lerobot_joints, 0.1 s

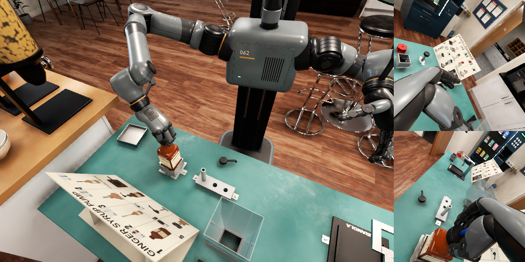R joints 98 99 -93 117 131 -55 -42, 508 -262 969, 0 -1 -100, 38 93 -1, 35, tips 16 20 124, 26 71 125, 6 72 125, -13 40 60. L joints -12 69 45 137 -115 69 -54, 480 275 1128, 75 -62 -26, -54 -78 32, 96, tips 17 13 122, 29 -106 124, 6 -107 125, -18 -107 121. Torso joints 560. Base. Camera 886 31 1523, -60 -26 -76, -33 94 -6
{"right_j1.pos": 97.6, "right_j2.pos": 99.2, "right_j3.pos": -93.0, "right_j4.pos": 116.6, "right_j5.pos": 131.0, "right_j6.pos": -54.7, "right_j7.pos": -42.3, "right_grip.pos": 36, "right_thumb_x.pos": 15.6, "right_thumb_y.pos": 20.0, "right_thumb_z.pos": 123.6, "right_index_x.pos": 25.7, "right_index_y.pos": 70.6, "right_index_z.pos": 125.1, "right_middle_x.pos": 5.6, "right_middle_y.pos": 71.6, "right_middle_z.pos": 124.7, "right_ring_x.pos": -13.3, "right_ring_y.pos": 40.4, "right_ring_z.pos": 59.9, "left_j1.pos": -12.1, "left_j2.pos": 68.7, "left_j3.pos": 44.7, "left_j4.pos": 137.3, "left_j5.pos": -115.1, "left_j6.pos": 68.7, "left_j7.pos": -54.0, "left_grip.pos": 100, "left_thumb_x.pos": 16.8, "left_thumb_y.pos": 12.6, "left_thumb_z.pos": 122.0, "left_index_x.pos": 29.1, "left_index_y.pos": -105.9, "left_index_z.pos": 123.5, "left_middle_x.pos": 5.6, "left_middle_y.pos": -106.9, "left_middle_z.pos": 124.6, "left_ring_x.pos": -18.0, "left_ring_y.pos": -107.0, "left_ring_z.pos": 121.0, "t1.pos": 559.9, "forward.pos": 0.0, "left.pos": 0.0, "turn_left.pos": 0.0}

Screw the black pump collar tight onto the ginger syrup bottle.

{"right_j1.pos": 97.4, "right_j2.pos": 105.2, "right_j3.pos": -94.8, "right_j4.pos": 128.3, "right_j5.pos": 109.6, "right_j6.pos": -44.6, "right_j7.pos": -8.2, "right_grip.pos": 20, "right_thumb_x.pos": 18.1, "right_thumb_y.pos": 33.7, "right_thumb_z.pos": 121.1, "right_index_x.pos": 25.2, "right_index_y.pos": 64.2, "right_index_z.pos": 123.8, "right_middle_x.pos": 5.6, "right_middle_y.pos": 65.0, "right_middle_z.pos": 122.9, "right_ring_x.pos": -13.3, "right_ring_y.pos": 41.4, "right_ring_z.pos": 57.2, "left_j1.pos": -12.0, "left_j2.pos": 68.9, "left_j3.pos": 44.5, "left_j4.pos": 137.3, "left_j5.pos": -115.2, "left_j6.pos": 68.7, "left_j7.pos": -53.8, "left_grip.pos": 100, "left_thumb_x.pos": 16.8, "left_thumb_y.pos": 12.6, "left_thumb_z.pos": 122.0, "left_index_x.pos": 29.1, "left_index_y.pos": -105.9, "left_index_z.pos": 123.5, "left_middle_x.pos": 5.6, "left_middle_y.pos": -106.9, "left_middle_z.pos": 124.6, "left_ring_x.pos": -18.0, "left_ring_y.pos": -107.0, "left_ring_z.pos": 121.0, "t1.pos": 559.7, "forward.pos": 0.1, "left.pos": 0.0, "turn_left.pos": 0.0}
